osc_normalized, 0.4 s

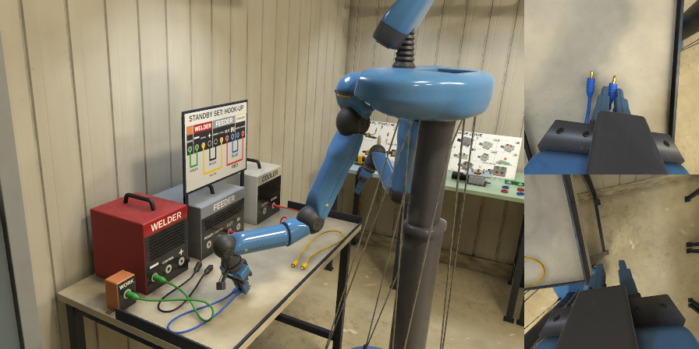R 408 -398 982, 33 9 -94, 26 -97 0, 26. L 253 550 875, 7 -46 -89, -99 -13 -1, 13. Base. Camera -759 1526 1713, 66 -69 -29, -72 -70 3

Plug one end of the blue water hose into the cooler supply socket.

[0.000, 0.000, 0.000, 0.000, 0.000, 0.000, 0.44, 0.165, -0.124, 0.377, 0.251, -0.205, 0.316, 1.00, 0.000, 0.000, 0.000]
